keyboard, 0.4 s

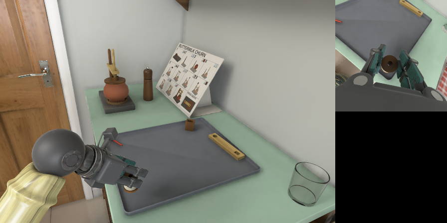R -81 415 436, 47 70 53, 75 -1 -66, 38. Base. Camera 521, 1 46 89, 100 -3 0

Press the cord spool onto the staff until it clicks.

> a31 r55 w63 x38
